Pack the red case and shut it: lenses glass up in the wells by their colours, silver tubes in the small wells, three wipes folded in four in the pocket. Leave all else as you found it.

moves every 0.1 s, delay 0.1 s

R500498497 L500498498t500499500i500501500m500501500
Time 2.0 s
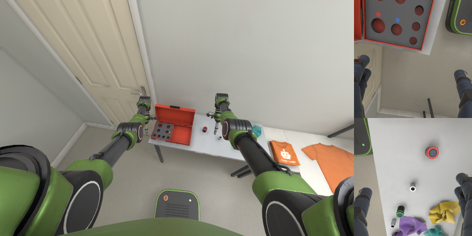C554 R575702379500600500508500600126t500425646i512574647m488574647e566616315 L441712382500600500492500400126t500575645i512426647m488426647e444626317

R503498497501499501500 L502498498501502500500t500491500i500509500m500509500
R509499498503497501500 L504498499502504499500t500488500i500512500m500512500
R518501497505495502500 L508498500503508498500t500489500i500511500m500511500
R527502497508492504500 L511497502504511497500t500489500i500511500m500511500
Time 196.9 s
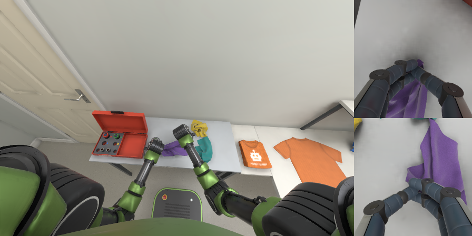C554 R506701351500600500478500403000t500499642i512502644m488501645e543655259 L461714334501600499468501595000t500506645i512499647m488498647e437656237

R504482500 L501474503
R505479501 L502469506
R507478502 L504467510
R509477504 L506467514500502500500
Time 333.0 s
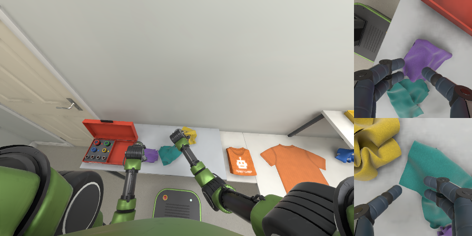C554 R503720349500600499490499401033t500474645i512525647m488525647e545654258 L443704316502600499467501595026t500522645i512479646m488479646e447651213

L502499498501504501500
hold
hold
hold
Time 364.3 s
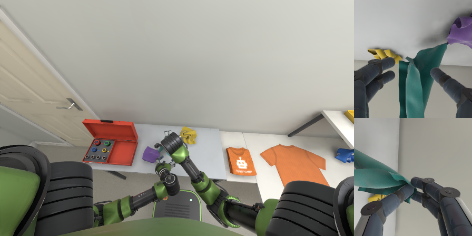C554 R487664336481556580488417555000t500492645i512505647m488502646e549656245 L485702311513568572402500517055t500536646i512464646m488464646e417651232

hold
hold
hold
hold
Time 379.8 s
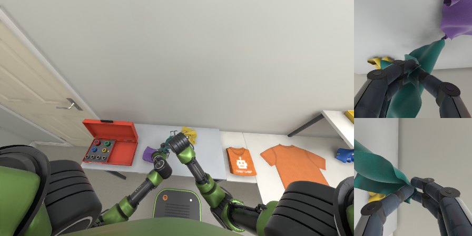C554 R497665336484557581490418556000t500492645i512505647m488502646e553657242 L479703324522579557408497540000t500504646i512496647m488495647e425651221

R516502501500503501500 L490486507494513506500
R515502501499503501500 L492485508494513506500
R514503501499503500500 L493485509495513507500
R514503501499503500500 L494485510495514507500
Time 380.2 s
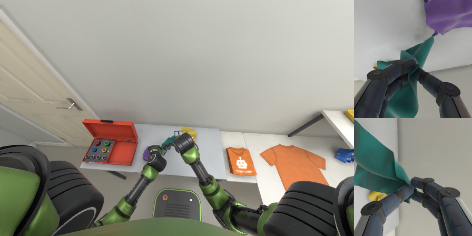C554 R502666337487557581493418557000t500492645i512505647m488502646e555657240 L475698327525585546416495555000t500504646i512496647m488495647e430651218

R514503501499503500500 L494485510494514507500
R514503501499503501500 L495485509494514506500
R513503501499503501500 L496485509494513506500
R513503501 L496485509494513507500
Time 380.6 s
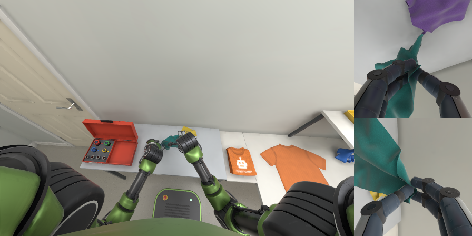C554 R508668338490558581496419558000t500492645i512505647m488502646e557657238 L472693330525591534429494570000t500504646i512496647m488495647e437653221

R512504501499502501500 L497485510494513507500
R512504500499503500500 L498484510494514507500
R511504501498503500500 L499484510494514507500
R510504501498503500500 L499484510494513508500
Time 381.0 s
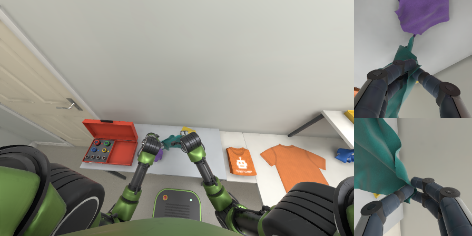C554 R512669338492559580499420559000t500492645i512505647m488502646e557657237 L471687334522595523442494582000t500503646i512496647m488495647e441655229

R509504501498503500500 L500485510494513508500
R509504500498503500500 L501485510495513508500
R508504500498503500500 L502485510495513508500
R507504500498503500500 L502485510495513508500t500478487
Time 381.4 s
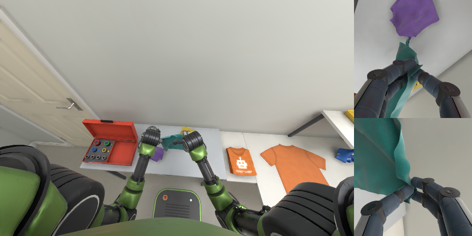C554 R516671339494562579501421562000t500492645i512505647m488502646e557657237 L471682338515598513457495590000t500503646i512497647m488495647e445656238

R507505501498503500500 L502485510495513508500
R507505501498502500500 L502485510495513508500
R506504501498502500500 L502486509495512507500
R505503500 L502488507496510506500
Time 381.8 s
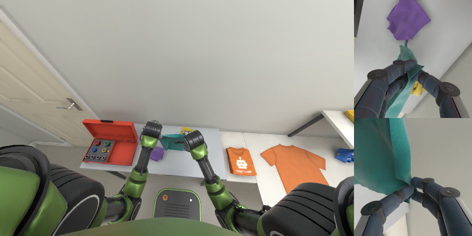C554 R518673340497564577503423564000t500493645i512505647m488502646e557657237 L471677341506600504473498596000t500503645i512497647m488495647e448657248

R504502500499502500500 L502490505497508505500
R503501499 L501493503498506503500
hold
L500498500
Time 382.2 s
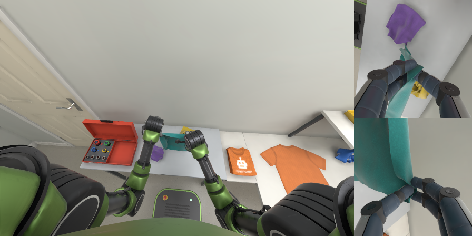C554 R519674340498565576504424565000t500493645i512505647m488502646e557657237 L472674343501600500482500598000t500503645i512497647m488495647e450656252

hold
hold
hold
hold
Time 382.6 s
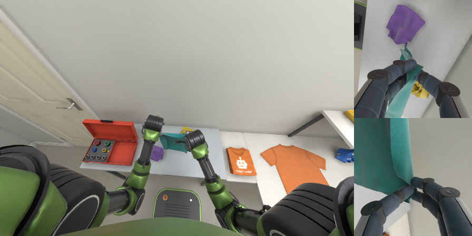C554 R520674340498565576504424565000t500493645i512505647m488502646e557657237 L472674344501600500483500598000t500503645i512497647m488495647e450656253

hold
hold
hold
R502500496 L502500496
R504500493499500500500 L503500492
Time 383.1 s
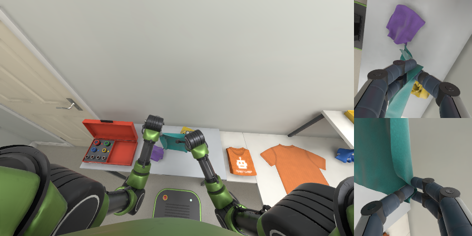C554 R520674340498565576504424565000t500493645i512505647m488502646e557657237 L472674343501600500483500598000t500503645i512497647m488495647e450656253

R506500488 L506500487
R508500484499500500500 L508500483
R509500480499500499500 L509500480
R510501478498500499500 L510500479
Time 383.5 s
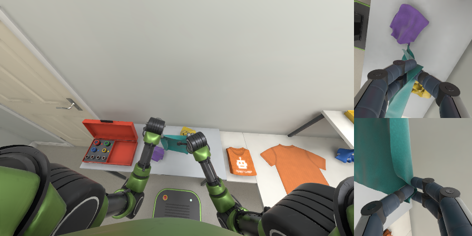C554 R522674335498566575504425566000t500493645i512505647m488502646e559657232 L474674338501600500483500598000t500503645i512497647m488495647e449657249

R510501478498500500500 L510501478
R511501478498500500500 L511501477
R511501478498500500500 L511501477
R511500477498500500500 L511501477
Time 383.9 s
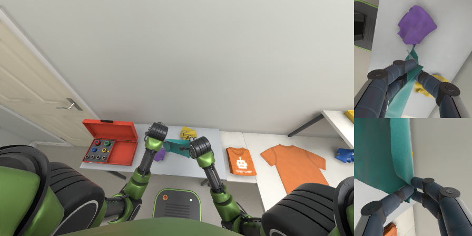C554 R526675327498568574503426568000t500493645i512505647m488502646e563656226 L478674331501600500483500598000t500503645i512497647m488495647e446657244

R511501477498500500500 L511501477
R511502478498500500500 L511502478
R509507482497501500500 L509508481
R507513486496501500500 L507513486
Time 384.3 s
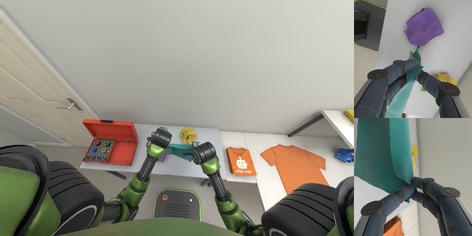C554 R530676320498570572504428570000t500493645i512505647m488502646e566655219 L482676323501600500483500598000t500503645i512497647m488495647e443656240

R505518495 L505518495
R503520503497500499500 L503520503
R502519511 L502519511
R501517516 L501516516
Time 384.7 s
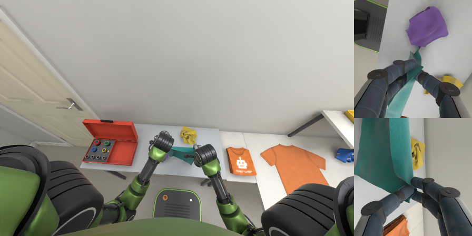C554 R531683320499572569503431572000t500493645i512505647m488502646e565655219 L484683324501600500483500598000t500503645i512497647m488495647e442656238

R501515518 L501515518
R501514518 L501514519
R501514518 L501515518
R502515517 L502515518
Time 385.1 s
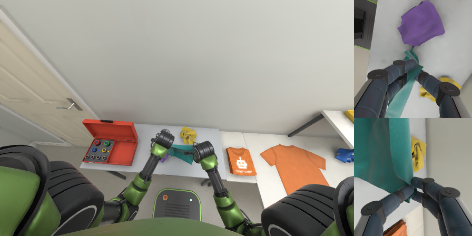C554 R532688327499573569503431573000t500493645i512505647m488502646e563656223 L484688330501600500483501598000t500503645i512497647m488495647e445657242

R501516517 L501516516
R501517516 L501516516
R501517516499500500500 L501516516
R501517515 L501517516
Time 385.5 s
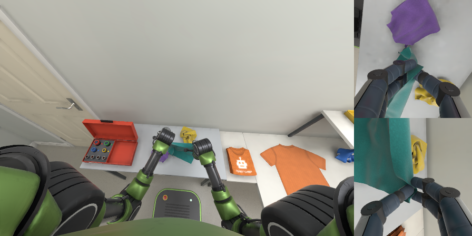C554 R532695333499573568503432573000t500493645i512505647m488502646e560656227 L485694337501600500483501598000t500503645i512497647m488495647e447657245

R501517515 L501517516
R501517515 L501517515
R502517515499500500500 L502517515
R502516516 L502516516
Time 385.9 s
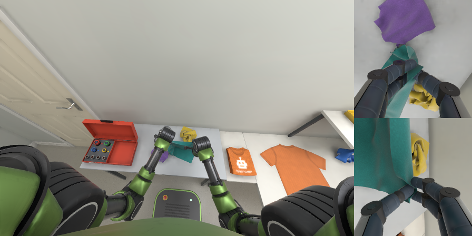C554 R533701339499574568503432574000t500493645i512505647m488502646e559657232 L485701343501600500483501598000t500503645i512497647m488495647e449657249

R501516516 L501517516
R501516515 L501517515
R501515513499500500500 L501515514
R501513511 L501513511
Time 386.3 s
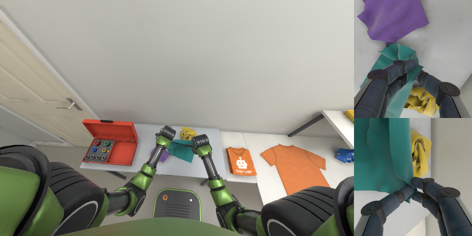C554 R533706344499574567503433574000t500493645i512505647m488502646e557657236 L485706348501600500483501598000t500503645i512497647m488495647e450656252

R501510509 L501509509
R500507506 L500506506
L500503502
hold
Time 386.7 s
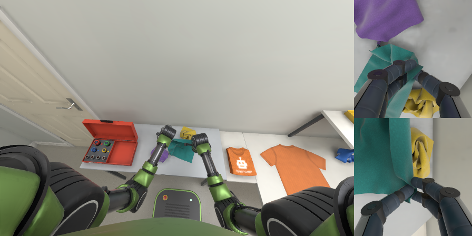C554 R533710347499575567503434575000t500493645i512505647m488502646e556657240 L486710351501600500483500598000t500503645i512497647m488495647e452656255

hold
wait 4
R499500500
hold
R499499499
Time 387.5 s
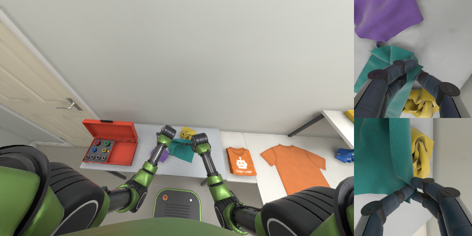C554 R533710348499575566503434575000t500493645i512505647m488502646e556657240 L486710351501600500483500598000t500503645i512497647m488495647e452656255

hold
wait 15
R500500498500502500500 L500500501501502500500
R500499496500504500500 L501500503502504500500
R500499493500506500500 L502500505502506500500
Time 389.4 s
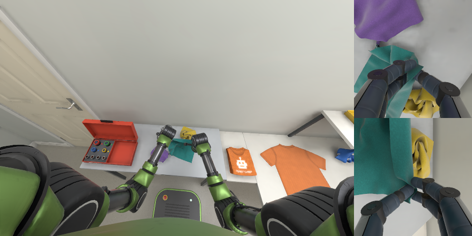C554 R533710347500575566504434575000t500493645i512505647m488502646e556657240 L486710351501600501484500599000t500503645i512497647m488495647e452656255

R500499490500508499500 L503500506503508500500
R500500488500510499500 L503500508504510499500
R499500488500512499500 L503500507505511499500
R498500487500512499500 L502501505505511498500
